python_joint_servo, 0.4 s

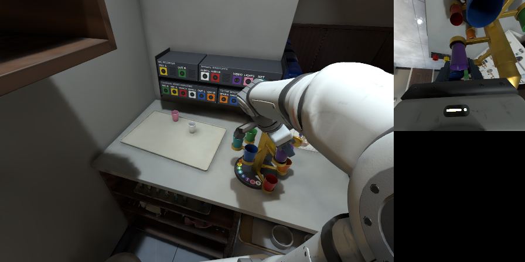R joints 7 -11 128 -42 64 101, 366 -173 240, 1 -61 -80, 100 2 0, 43. Torso joints 379. Base. Head -6 39. Camera 9 141 621, 77 -8 -63, -11 -99 0
arm.servo_j([0.123, -0.199, 2.232, -0.727, 1.124, 1.759])
arm.gripper.move(0.043)
torso.move(0.379)
base.move(0.000, 0.000, 0.000)
head.move(-0.108, 0.685)

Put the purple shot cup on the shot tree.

arm.servo_j([0.124, -0.185, 2.258, -0.740, 1.093, 1.787])
arm.gripper.move(0.038)
